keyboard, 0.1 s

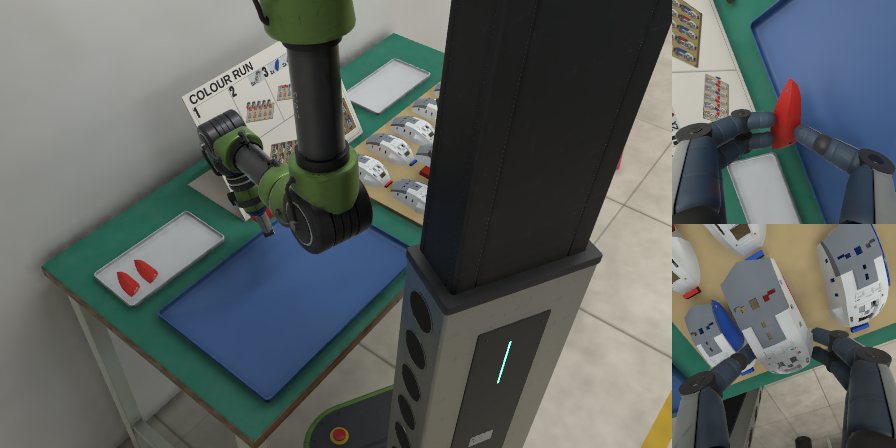R 261 980 1186, -3 100 4, 86 0 52, 56, tips 0 -36 145, 12 37 147, -12 37 146. L -148 970 1005, 12 90 41, 35 35 -87, 18, tips 0 18 129, 12 -17 131, -12 -17 130. Base. Camera 1050, 0 70 71, 100 0 0

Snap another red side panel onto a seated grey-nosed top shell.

R> a9 r4 s10 i2 q4 j1 x15 L> d11 r5 w1 i1 e9 x2
